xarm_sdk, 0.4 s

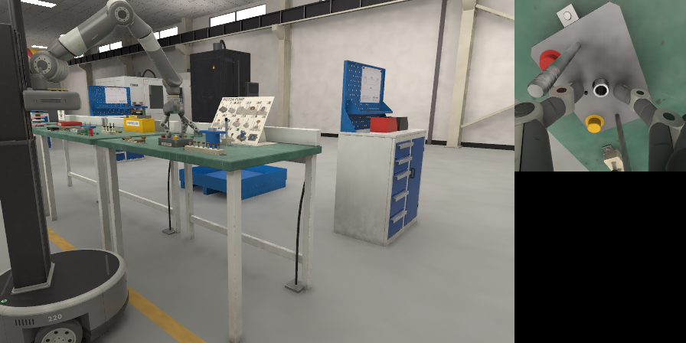R 603 56 914, 1 0 -100, 99 -12 1, 37, tips 0 -33 176, 30 122 159, 0 27 178, -30 122 159. Base. Camera 202 -1734 1065, 44 88 -20, 89 -45 0
arm.set_servo_cartesian([602.9, 56.2, 913.8, 179.5, 0.0, 82.9])
arm.set_gripper_position(208)
arm.move_thumb(0.0, -33.4, 175.7)
arm.move_index(30.3, 122.0, 159.3)
arm.move_middle(0.0, 27.2, 177.8)
arm.move_ring(-30.3, 122.1, 159.3)
base.move(0.0, 0.0, 0.0)

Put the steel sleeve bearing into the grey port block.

arm.set_servo_cartesian([603.2, 56.3, 929.8, 179.4, 0.0, 82.9])
arm.set_gripper_position(187)
arm.move_thumb(0.0, -29.8, 175.7)
arm.move_index(30.3, 124.2, 156.7)
arm.move_middle(0.0, 28.0, 178.0)
arm.move_ring(-30.3, 124.8, 156.8)
